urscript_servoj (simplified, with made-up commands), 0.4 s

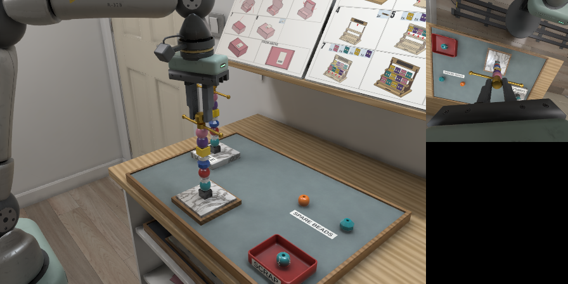R joints -27 15 -67 86 14 88 121, 442 -205 239, 0 0 -100, -33 94 0, 23. Torso joints 376. Camera 30 -779 525, 54 71 -44, 78 -62 -4
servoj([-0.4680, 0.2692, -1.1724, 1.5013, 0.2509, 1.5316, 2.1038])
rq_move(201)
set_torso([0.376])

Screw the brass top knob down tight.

servoj([-0.5558, 0.3537, -1.3562, 1.5002, 0.3475, 1.5587, 2.7083])
rq_move(173)
